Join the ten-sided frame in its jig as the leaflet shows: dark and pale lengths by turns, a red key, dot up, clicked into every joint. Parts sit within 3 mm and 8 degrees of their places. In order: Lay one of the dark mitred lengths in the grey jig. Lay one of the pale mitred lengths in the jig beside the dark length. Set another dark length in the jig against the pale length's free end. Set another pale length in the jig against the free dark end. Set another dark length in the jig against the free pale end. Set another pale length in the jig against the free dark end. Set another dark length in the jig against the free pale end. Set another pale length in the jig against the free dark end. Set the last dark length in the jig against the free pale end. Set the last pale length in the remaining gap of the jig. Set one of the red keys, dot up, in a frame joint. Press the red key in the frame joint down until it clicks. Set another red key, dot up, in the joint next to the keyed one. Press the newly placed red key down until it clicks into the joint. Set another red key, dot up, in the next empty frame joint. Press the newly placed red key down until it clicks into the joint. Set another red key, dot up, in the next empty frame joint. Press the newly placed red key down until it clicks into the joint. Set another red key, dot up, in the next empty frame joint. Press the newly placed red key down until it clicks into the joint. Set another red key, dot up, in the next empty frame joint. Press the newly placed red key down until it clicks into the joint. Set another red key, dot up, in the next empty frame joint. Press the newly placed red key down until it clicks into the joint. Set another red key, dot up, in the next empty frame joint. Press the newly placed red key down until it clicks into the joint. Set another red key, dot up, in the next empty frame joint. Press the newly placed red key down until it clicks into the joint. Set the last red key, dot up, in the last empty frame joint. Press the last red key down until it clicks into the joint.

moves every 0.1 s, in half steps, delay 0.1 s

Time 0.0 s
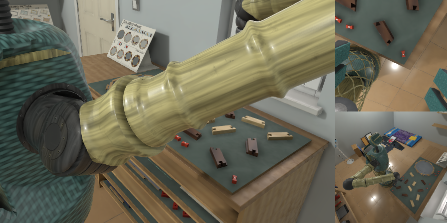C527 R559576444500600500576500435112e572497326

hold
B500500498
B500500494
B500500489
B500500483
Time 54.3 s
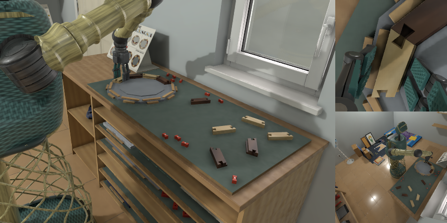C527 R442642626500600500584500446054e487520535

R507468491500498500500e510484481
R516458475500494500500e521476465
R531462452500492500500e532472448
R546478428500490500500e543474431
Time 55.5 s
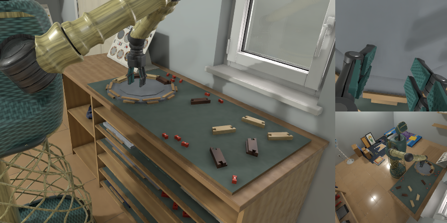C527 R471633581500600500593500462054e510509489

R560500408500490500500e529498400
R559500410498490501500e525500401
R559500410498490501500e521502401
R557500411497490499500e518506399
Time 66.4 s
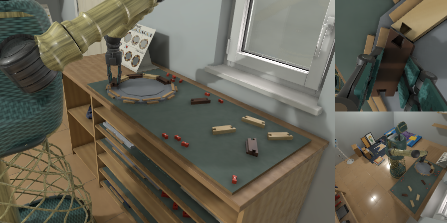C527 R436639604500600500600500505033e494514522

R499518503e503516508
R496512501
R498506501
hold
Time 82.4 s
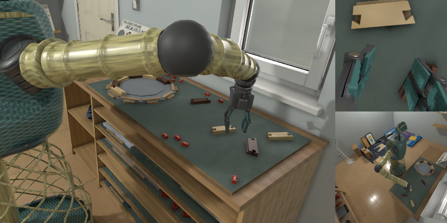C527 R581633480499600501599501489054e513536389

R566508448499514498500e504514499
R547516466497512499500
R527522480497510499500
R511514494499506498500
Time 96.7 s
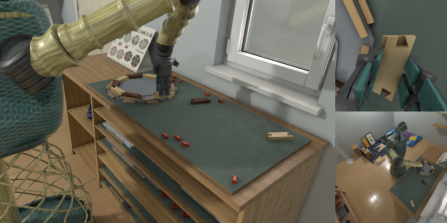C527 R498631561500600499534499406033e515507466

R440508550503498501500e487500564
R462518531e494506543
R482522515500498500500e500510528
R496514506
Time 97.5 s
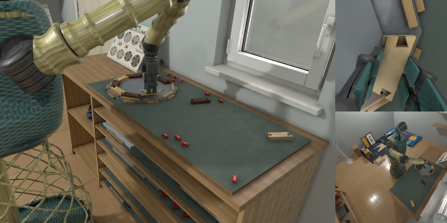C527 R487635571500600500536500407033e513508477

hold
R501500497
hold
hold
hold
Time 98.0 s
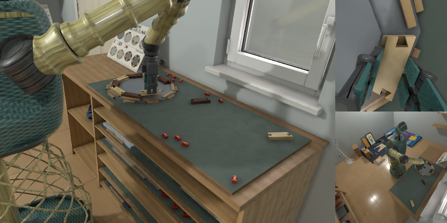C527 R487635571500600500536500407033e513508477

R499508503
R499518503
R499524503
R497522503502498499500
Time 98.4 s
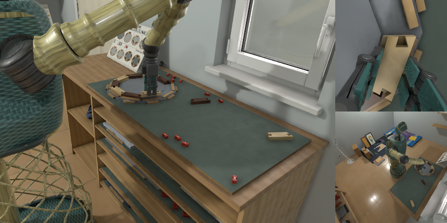C527 R487639571500600499536499407033e514509479

R498518501
R498512501
hold
R500502500
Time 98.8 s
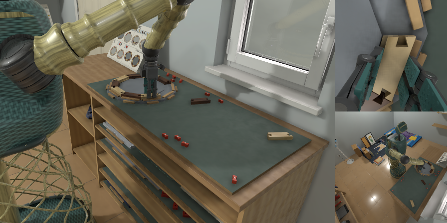C527 R487641571500600500536500407033e514510480

hold
hold
R500502500500500500521
hold
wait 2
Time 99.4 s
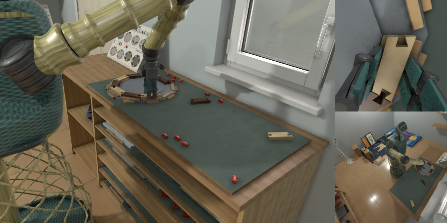C527 R487642571500600500536500407054e514510480

hold
hold
R500494500e502504495
R500482500
R510470498
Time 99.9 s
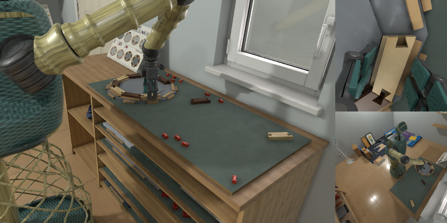C527 R487641571500600500536500407054e514510479

R528458500500502500500
R556462501498504501500e508498465
R585480499498504501500e518516461
R603496496500504500500e521526465
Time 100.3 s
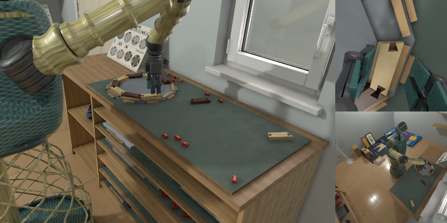C527 R495633571500600500535500406054e516510472

R608500499500504500500e519526470
R606498499500504500500e517526477
R606500499499504498500e517528481
R607500497501504497500e515528484
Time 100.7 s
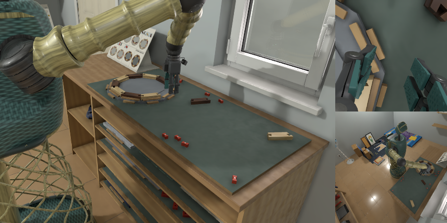C527 R519633571499600500532500405054e520516466

R607500497501504497500e515528488
R602502499499504498500e513528495
R594506500499504498500e511528502
R572514499500504500500e510528505
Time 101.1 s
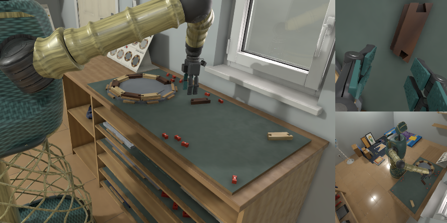C527 R542633570499600500529500404054e523523465

R547522500e507522506
R522522501501502497500e505514507
Re501504504
hold
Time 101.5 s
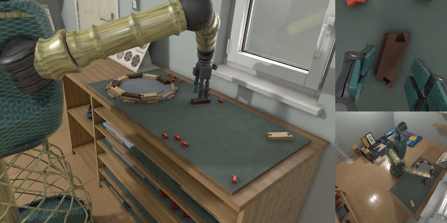C527 R551637570499600500527500404054e524526466

R498498501
hold
R500508500
R498522501
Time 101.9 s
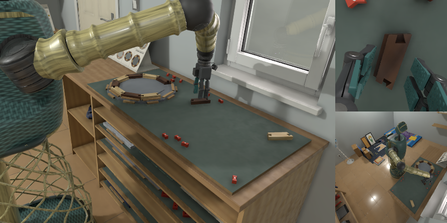C527 R551637570500600500527500404054e524526466

R498532501
R498532501
R499524498
R500510500
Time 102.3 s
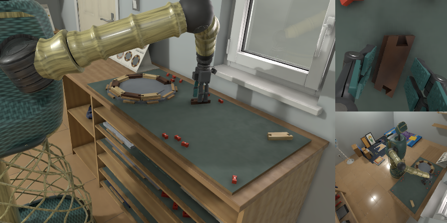C527 R551643571500600500527500404054e525528468

Re502506495
hold
R498500501500500500460
R498500501500500500460
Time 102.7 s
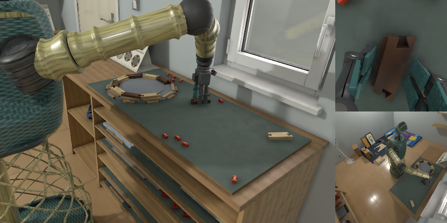C527 R551644571500600500527500404054e525530468

R500500500500500500460
R500500500500500500490
R500500500500500500490
R500500500500500500490
hold
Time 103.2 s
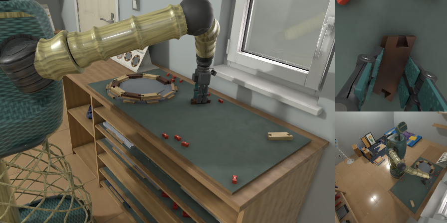C527 R551645571500600500527500404033e525530468

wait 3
R498488501
R496474501500498500500
R487454505500486500500
R471444508500474500500e493476488
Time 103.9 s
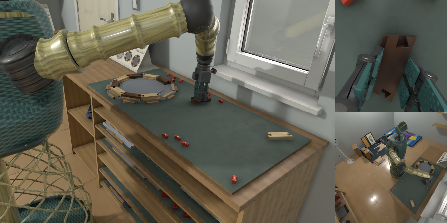C527 R550639571500600500531500405033e524527467

R441450520498468501500e491476499
R416466531498466501500e488476515
R400484535498466501500e488480526
R396494536500468500500e489484528
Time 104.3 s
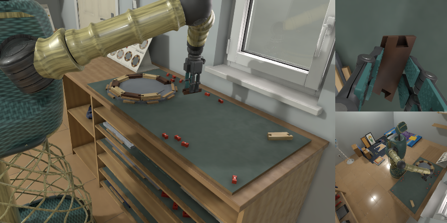C527 R533632576500600500554500416033e522522469

R395498534500468500500e489488534
R397500534501468502500e488490536
R409504531501466502500e490496536
R427508527501466502500e493504532
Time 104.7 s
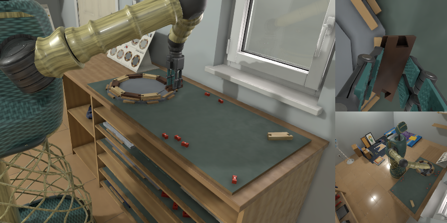C527 R512632583500600500573500432033e519519477

R451516518501470502500e499512526
R476522509500478500500e504516516
R491516503500488500500
hold
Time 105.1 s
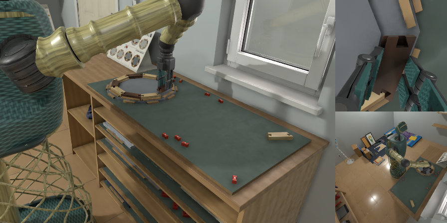C527 R505636586500600500584500445033e519522481

hold
hold
R500508500500498500500
R500518500
R498524501
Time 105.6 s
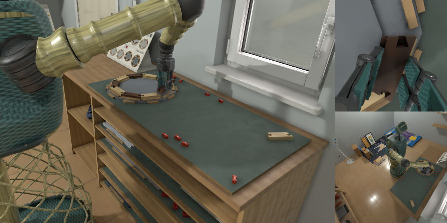C527 R505637586500600500584500446033e519523481

R497524499
R499518496
R501512497
R502506499
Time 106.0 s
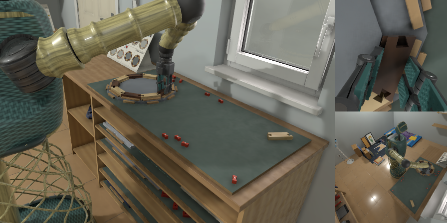C527 R504641586500600500584500446033e520524482

hold
hold
R502502499500500500521
hold
hold
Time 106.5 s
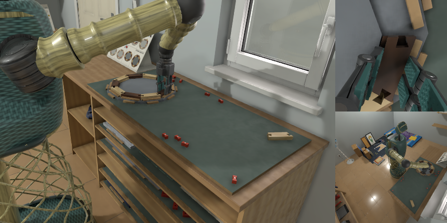C527 R505642586500600500584500446037e520524482

hold
R498500501
hold
R498494501
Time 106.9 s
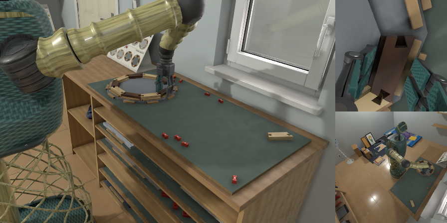C527 R505642586500600500584500446054e520524482

R498482501e500496494
R507468495500502500500e500488483
R522456484500510500500e500478470
R545460466500516500500e504480452
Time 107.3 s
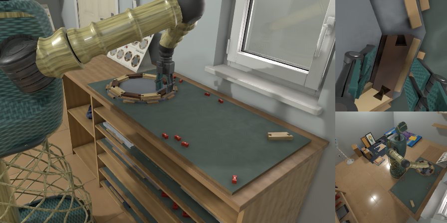C527 R506637585500600500583500445054e520521479

R570476447500518500500e510492435
R587492434500518500500e515502426
R592498430500516500500e514506429
R590500431498516501500e512508429
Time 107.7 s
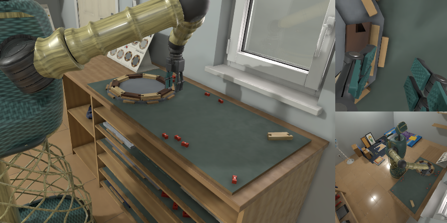C527 R522633573500600501575501434054e522521463

R588500432497518499500e510510435
R588500432499518498500e508510435
R589500429500518500500e506512436
R589498429500516500500e504512441
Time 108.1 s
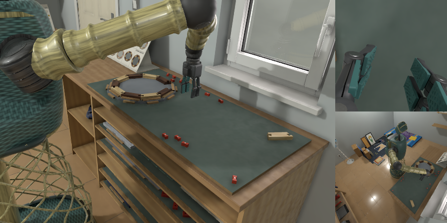C527 R539633560500600500567500426054e524523452

R590500431499516498500e504514447
R588500433499518498500e503514450
R588500433499518498500e502512459
R588500432498516501500e501514461
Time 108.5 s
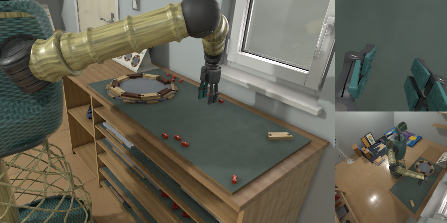C527 R561633543500600500555501417054e525527437

R588498432498516501500e501516463
R588500432499518498500e502518465
R588500432499518498500e502518470
R588498433499516498500e502518478
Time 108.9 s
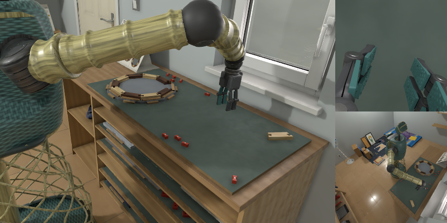C527 R580633528499600500544500410054e525531430

R589498435499516498500e503518484
R588500433499518498500e504520488
R588500432499518498500e505522492
R588498433499516498500e505522496
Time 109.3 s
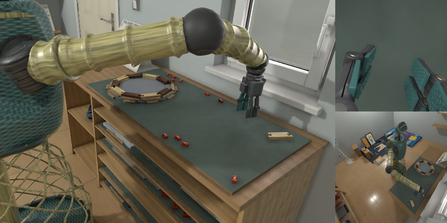C527 R600633513499600500532500405054e526536427

R588498433499516498500e507526502
R581502436499518498500e510526509
R575504443499518498500e509526514
R556512456499516498500e510526516
